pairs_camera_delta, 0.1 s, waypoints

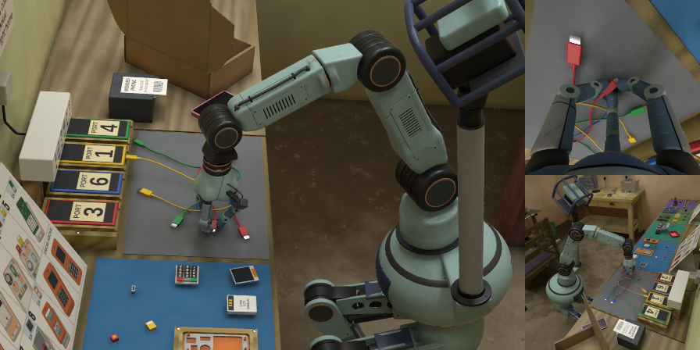R -109 104 1835, -10 79 61, -98 2 -18, 15, tips 0 -16 146, 14 8 146, -12 7 146. Base. Camera 1227, 9 -79 -61

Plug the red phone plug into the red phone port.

position x=+0 y=+14 z=-20 rotation rx=-0.3 ry=+3.2 rz=+2.5 grip=-15 thumb thumb_x=+0 thumb_y=+5 thumb_z=-2 index index_x=-3 index_y=-4 index_z=-2 middle middle_x=+2 middle_y=-5 middle_z=-2 | base forward=+0 left=+0 turn_left=+0.0
